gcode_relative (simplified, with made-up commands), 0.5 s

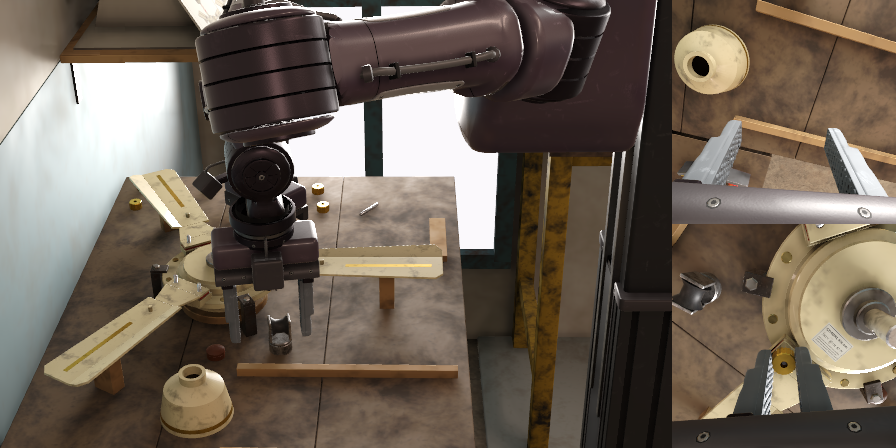R 376 -71 79, 0 0 -100, 75 -67 0, 18. L 346 169 142, 0 -1 -100, -98 -18 0, 67. Base. Camera 196 1172 861, 6 -86 -50, -100 -5 -3

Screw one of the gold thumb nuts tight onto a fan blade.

T1 G91 G1 X0.1 Y-0.2 Z-0.2 A-0.4 B0.0 C-59.6 S10.8
